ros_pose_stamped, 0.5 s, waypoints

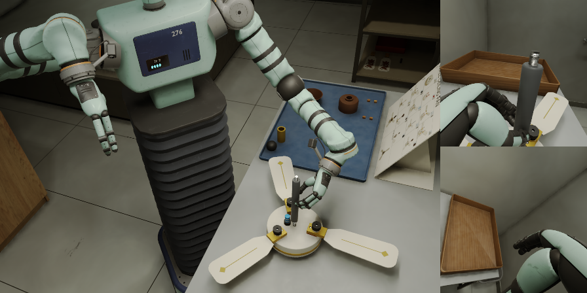R 470 -240 1411, 0 0 -100, 100 0 0, 81, tips 13 -10 103, 18 89 104, 3 90 105. L 490 201 990, -29 -71 -64, -94 34 4, 15, tips 12 -24 104, 16 -52 105, 4 -51 106. Base. Camera 1168 -222 1938, -71 22 -67, 38 92 -10
right_pose: {position: {x: 0.4703, y: -0.2396, z: 1.4107}, orientation: {x: 0.707, y: 0.707, z: 0.001, w: 0.001}}
right_gripper: {position: 0.0806}
right_thumb: {thumb_x: 0.0126, thumb_y: -0.0104, thumb_z: 0.1033}
right_index: {index_x: 0.0178, index_y: 0.0890, index_z: 0.1043}
right_middle: {middle_x: 0.0034, middle_y: 0.0896, middle_z: 0.1053}
left_pose: {position: {x: 0.4901, y: 0.2013, z: 0.9895}, orientation: {x: 0.527, y: -0.737, z: 0.226, w: 0.358}}
left_gripper: {position: 0.0150}
left_thumb: {thumb_x: 0.0119, thumb_y: -0.0238, thumb_z: 0.1041}
left_index: {index_x: 0.0163, index_y: -0.0519, index_z: 0.1054}
left_middle: {middle_x: 0.0043, middle_y: -0.0509, middle_z: 0.1057}
base: {forward: 0.0000, left: 0.0000, turn_left: 0.000}

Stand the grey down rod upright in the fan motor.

right_pose: {position: {x: 0.4706, y: -0.2394, z: 1.4105}, orientation: {x: 0.707, y: 0.707, z: 0.000, w: 0.000}}
left_pose: {position: {x: 0.4910, y: 0.2050, z: 0.9857}, orientation: {x: 0.521, y: -0.743, z: 0.239, w: 0.346}}
left_gripper: {position: 0.0005}
left_thumb: {thumb_x: 0.0146, thumb_y: -0.0467, thumb_z: 0.0954}
left_index: {index_x: 0.0170, index_y: -0.0359, index_z: 0.0994}
left_middle: {middle_x: 0.0042, middle_y: -0.0437, middle_z: 0.1025}
base: {forward: 0.0001, left: -0.0001, turn_left: 0.000}
